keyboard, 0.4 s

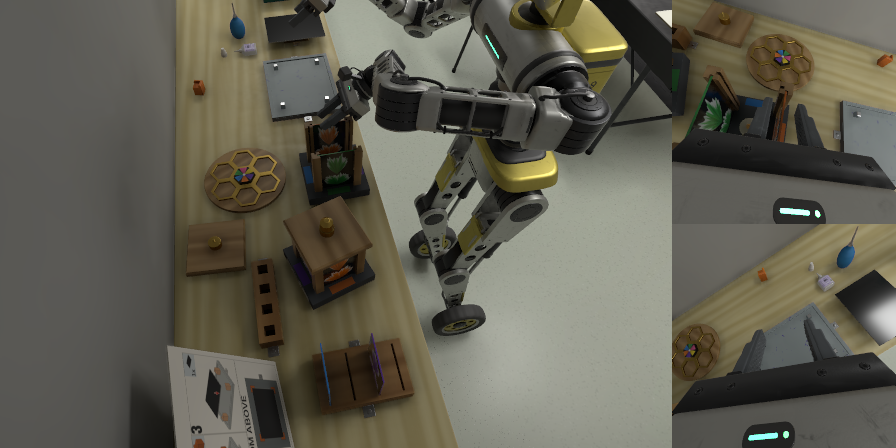R -115 716 1154, -70 71 13, 18 0 98, 54. L -36 798 831, -75 64 -16, -20 1 98, 32. Base. Camera 972, -1 84 54, 100 1 0

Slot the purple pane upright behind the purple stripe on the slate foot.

L> d11 r49 s62 k1 e9 l3
